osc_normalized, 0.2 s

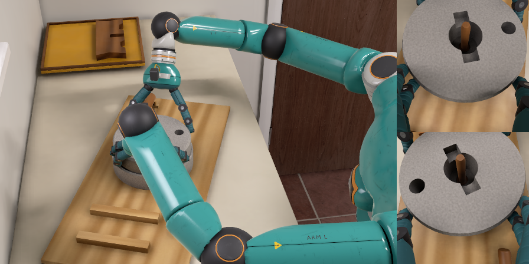R 614 -191 82, 2 58 -82, 100 -4 0, 126, tips 0 -79 144, 12 82 143, -12 70 147. L 611 -65 85, 6 -56 -82, -99 -10 0, 126, tips 0 79 143, 12 -81 143, -12 -70 147. Base. Camera 394 862 878, 9 -79 -61, -99 -11 0

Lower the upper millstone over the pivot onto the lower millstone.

[0.000, -0.088, 0.038, 0.000, 0.000, 0.000, -1.00, 0.000, 0.000, 0.000, 0.000, 0.000, 0.000, 0.000, 0.000, 0.000, 0.011, 0.146, 0.008, 0.000, 0.000, 0.000, -1.00, 0.000, 0.000, 0.000, 0.000, 0.000, 0.000, 0.000, -0.016, -0.004, 0.000, 0.000, 0.000]
